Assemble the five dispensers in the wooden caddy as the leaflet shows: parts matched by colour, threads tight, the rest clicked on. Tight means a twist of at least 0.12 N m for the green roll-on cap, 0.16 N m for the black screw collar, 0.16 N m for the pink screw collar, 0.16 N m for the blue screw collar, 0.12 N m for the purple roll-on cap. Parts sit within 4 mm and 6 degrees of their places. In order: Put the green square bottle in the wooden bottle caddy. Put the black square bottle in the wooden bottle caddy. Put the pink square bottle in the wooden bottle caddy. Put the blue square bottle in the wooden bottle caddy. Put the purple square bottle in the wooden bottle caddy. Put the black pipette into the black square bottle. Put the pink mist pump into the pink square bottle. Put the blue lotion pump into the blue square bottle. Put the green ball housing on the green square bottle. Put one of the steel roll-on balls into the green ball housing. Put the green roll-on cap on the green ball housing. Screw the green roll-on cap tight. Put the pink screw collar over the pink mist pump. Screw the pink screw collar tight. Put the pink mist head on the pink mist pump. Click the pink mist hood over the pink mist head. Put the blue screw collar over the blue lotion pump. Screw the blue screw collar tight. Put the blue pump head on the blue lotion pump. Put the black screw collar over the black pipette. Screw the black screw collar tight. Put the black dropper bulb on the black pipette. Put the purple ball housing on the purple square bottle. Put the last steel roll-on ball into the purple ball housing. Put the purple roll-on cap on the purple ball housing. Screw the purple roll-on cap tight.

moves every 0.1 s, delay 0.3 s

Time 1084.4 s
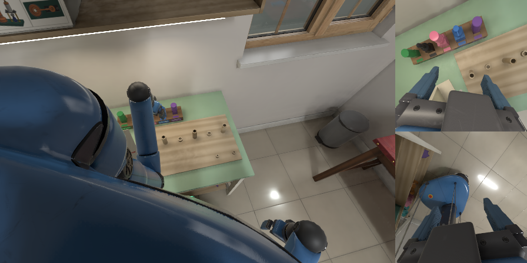C560 R578694246500600500582500443094e529643183 L449663371495594534594516469094e460652286 E530559

L500500500
hold
hold
hold
hold
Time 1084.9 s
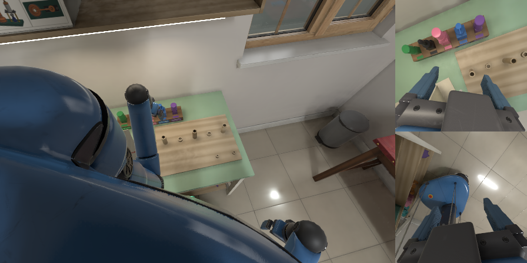C560 R578694246500600500582500442094e529643183 L448663369495594534595515471094e460652283 E530559

hold
hold
hold
hold
hold
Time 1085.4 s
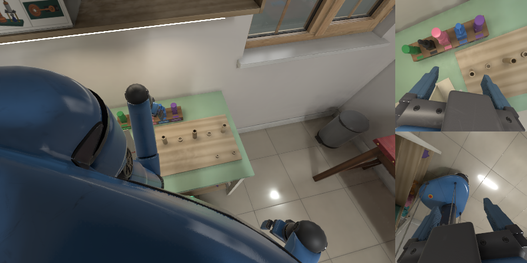C560 R578694246500600500582500443094e529643183 L448663369495594534595515471094e460652284 E530559

done
